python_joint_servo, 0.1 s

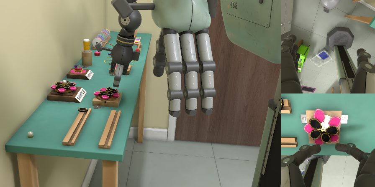R joints 100 77 -122 132 -68 -23 -115, 379 -360 68, 17 -5 -98, -23 -97 1, 28, tips 0 -24 129, 23 102 130, 0 22 131, -23 101 131. L joints -21 137 34 131 -62 34 -108, 404 268 311, 0 0 -100, 0 -100 0, 126, tips 0 76 145, 23 -74 147, 0 -74 147, -23 -74 147. Torso joints 798. Base. Camera 570 704 488, -24 -89 -39, -97 24 4
right.servo_j([1.750, 1.338, -2.127, 2.311, -1.188, -0.397, -2.001])
right.gripper.move(0.028)
right.move_thumb(0.000, -0.024, 0.129)
right.move_index(0.023, 0.102, 0.130)
right.move_middle(0.000, 0.022, 0.131)
right.move_ring(-0.023, 0.101, 0.131)
left.servo_j([-0.361, 2.389, 0.598, 2.280, -1.074, 0.597, -1.878])
left.gripper.move(0.126)
left.move_thumb(0.000, 0.076, 0.145)
left.move_index(0.023, -0.074, 0.147)
left.move_middle(0.000, -0.074, 0.147)
left.move_ring(-0.023, -0.074, 0.147)
torso.move(0.798)
base.move(0.000, 0.000, 0.000)

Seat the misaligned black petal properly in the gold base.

right.servo_j([1.720, 1.371, -2.130, 2.299, -1.122, -0.411, -2.249])
right.move_thumb(0.000, -0.023, 0.129)
right.move_middle(0.000, 0.021, 0.131)
right.move_ring(-0.023, 0.103, 0.129)
left.servo_j([-0.363, 2.390, 0.597, 2.278, -1.073, 0.597, -1.879])
